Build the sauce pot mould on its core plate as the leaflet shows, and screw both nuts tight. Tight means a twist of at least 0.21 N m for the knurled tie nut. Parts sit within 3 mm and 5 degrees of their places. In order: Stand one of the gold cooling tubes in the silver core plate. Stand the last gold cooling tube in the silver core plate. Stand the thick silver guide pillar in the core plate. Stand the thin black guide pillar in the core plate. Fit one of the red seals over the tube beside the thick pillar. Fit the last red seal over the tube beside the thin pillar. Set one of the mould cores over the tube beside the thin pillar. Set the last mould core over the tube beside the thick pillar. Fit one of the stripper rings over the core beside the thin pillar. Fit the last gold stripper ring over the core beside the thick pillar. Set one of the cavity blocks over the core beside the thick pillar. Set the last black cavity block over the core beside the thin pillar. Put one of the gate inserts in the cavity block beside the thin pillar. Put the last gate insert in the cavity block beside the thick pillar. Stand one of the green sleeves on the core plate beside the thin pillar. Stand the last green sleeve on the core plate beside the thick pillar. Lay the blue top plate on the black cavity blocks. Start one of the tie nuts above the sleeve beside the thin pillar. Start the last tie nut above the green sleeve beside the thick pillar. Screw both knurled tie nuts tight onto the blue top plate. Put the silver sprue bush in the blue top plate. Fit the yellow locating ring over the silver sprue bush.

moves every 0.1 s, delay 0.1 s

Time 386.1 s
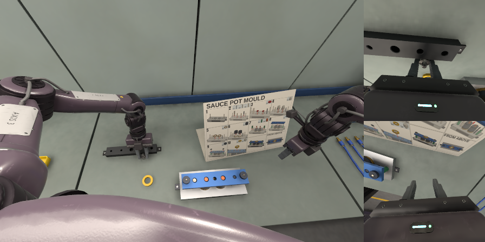C554 R600642311500600500588501548044e626547246 L451679320503593463600500509027e407566308

L490494492522503501500e469487480
L490494492524504500500e469488477
L490495492525504500500
L490497492525504500500
L490498493525504499500
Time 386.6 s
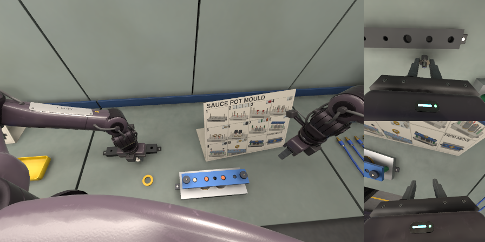C554 R600642311500600500588500548044e626547247 L446676317500600506600500502027e390560296

L491498493523503499500e474505462
L492499494520502499500e479506465
L492500495517503499500e485503472
L493501496516503499500e491505480
L493501496516502499500e496509488
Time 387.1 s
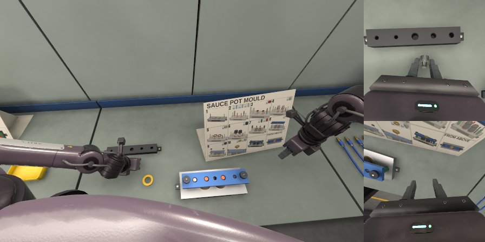C554 R600642311500600500588500548044e627548247 L441676314502590543600499496027e378562278

L493501496515502499500e500514494
L492502496516503499500e505519502
L492503495518503499500e510528506
L491504495521504499500e512537502
L491504495521504498500e513539496
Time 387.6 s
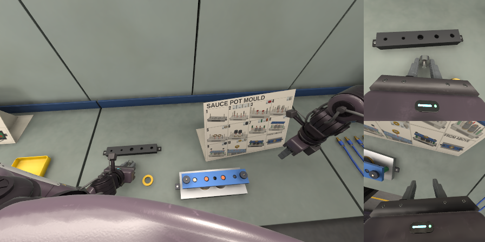C554 R600642311500600500588500548044e626547247 L437677311506573568600499492027e379571275

L493504495519503498500e513536493
L496503495514502499500e510527493
L499503497508501499500e506516494
L500503499
Le500502496
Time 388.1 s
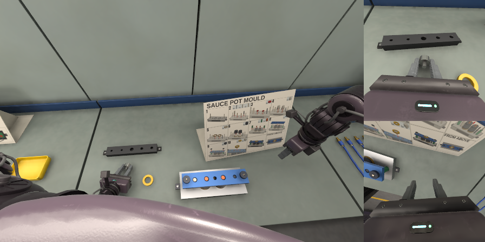C554 R600642311500600500588500548044e626547248 L434679310510553584599500488027e384586272

hold
L500500498e498500496
L500500499e498500496
hold
hold
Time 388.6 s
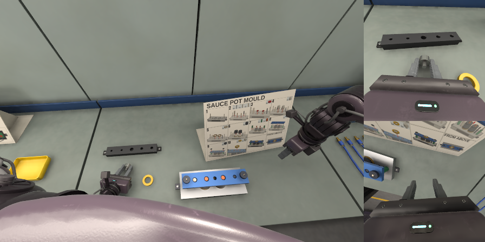C554 R600642311500600500588500548044e626547248 L434679310511553584599500488027e383587270

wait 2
L500500499503500500500
L500501499504501500500
L500501499503500500500e501505494
Le499502493
hold
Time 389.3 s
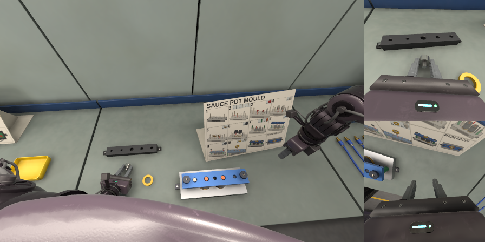C554 R600642311500600500588500548044e626547248 L434680310511550586599500487027e384589268

L500500499
hold
hold
L500500499500500500519
hold
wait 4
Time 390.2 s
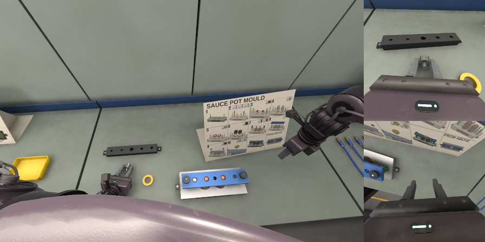C554 R600642311500600500588500548044e626547248 L434680310510550586599500488036e384590267

hold
hold
L500500499499501500500
L500499499
L500499499495500500500e492490497
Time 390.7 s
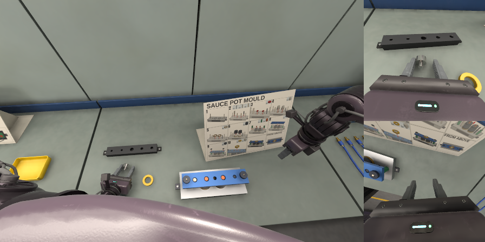C554 R600642312500600500588500548044e626547248 L434680310511550586599500487046e384589268

L500498499488500501500e485476497
L500496499482500502500
L501496500478500503500
L501496499477501503500
L500496499478501503500
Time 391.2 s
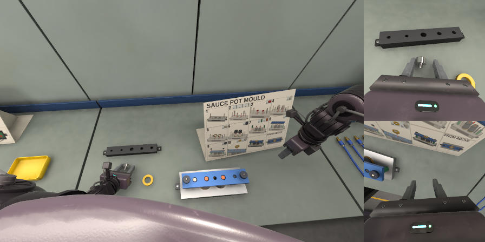C554 R600642312500600500588500548044e626547248 L435679310509571570599500488046e377575267

L500497498480500503500
L500498498481500503500
L499499499481500502500
L498499499481500502500
L499500499478500503500
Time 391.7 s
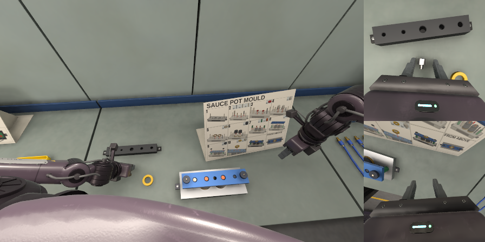C554 R600642311500600500588500548044e626547248 L435678310506592539599499487046e374561267

L499500500475500504500
L499500501474500505500e519518536
L500501500473500505500
L500501500473499504500
L501502499472499504500
